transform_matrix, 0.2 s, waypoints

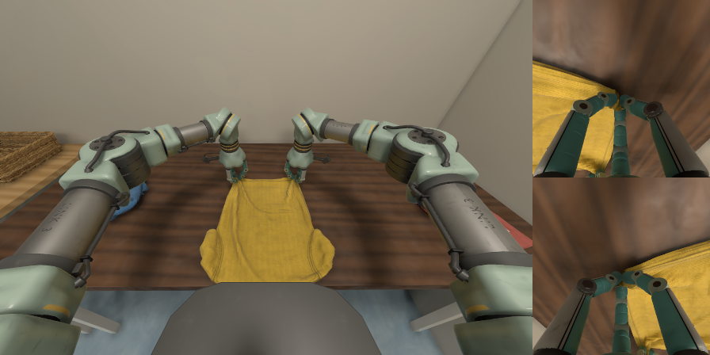R 650 -120 841, 13 0 -99, -70 70 -9, 2, tips 0 -7 147, 8 6 146, -9 6 146. L 651 121 841, 13 0 -99, 71 70 9, 2, tips 0 5 147, 10 -7 146, -7 -6 146. Base. Head 0 40. Camera 113 0 1298, 76 0 -65, 0 -100 0
right matrix: -0.698 -0.705 0.128 0.650 -0.711 0.704 0.003 -0.120 -0.092 -0.089 -0.992 0.841; gripper: 0.002; thumb: 0.000 -0.007 0.147; index: 0.008 0.006 0.146; middle: -0.009 0.006 0.146
left matrix: -0.692 0.709 0.131 0.651 0.716 0.698 0.001 0.121 -0.091 0.095 -0.991 0.841; gripper: 0.002; thumb: 0.000 0.005 0.147; index: 0.010 -0.007 0.146; middle: -0.007 -0.006 0.146
base: 0.000 0.000 0.000
head: 0.000 0.699

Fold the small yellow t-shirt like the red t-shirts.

right matrix: -0.702 -0.697 0.144 0.657 -0.704 0.710 0.002 -0.120 -0.104 -0.100 -0.990 0.835; gripper: 0.044; thumb: 0.000 0.026 0.122; index: -0.029 -0.017 0.110; middle: 0.027 -0.016 0.111
left matrix: -0.697 0.703 0.142 0.657 0.711 0.704 0.004 0.121 -0.097 0.103 -0.990 0.836; gripper: 0.045; thumb: 0.000 -0.029 0.121; index: -0.027 0.016 0.111; middle: 0.028 0.016 0.111
